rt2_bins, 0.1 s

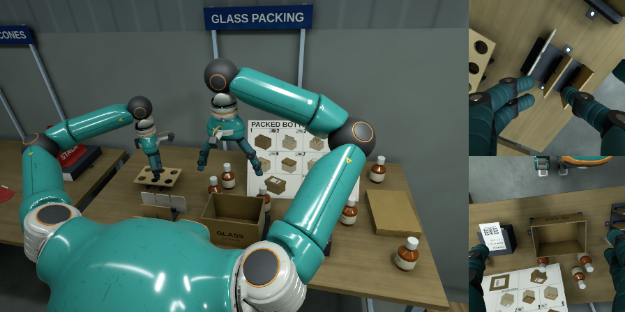R 295 -78 1223, 0 0 -100, 0 100 0, 126, tips 0 -75 146, 12 74 147, -12 74 147. L 425 236 1062, -1 -1 -100, -85 -53 1, 30, tips 0 26 146, 12 -21 147, -12 -21 147. Base. Camera -282 -295 1681, 78 27 -57, 29 -96 -6

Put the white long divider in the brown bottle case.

0 128 128 128 128 128 128 0 128 128 128 128 128 128 128 128 128 130 130 124 128 128 116 208 128 128 129 128 124 129 128 124 129 128 128 128
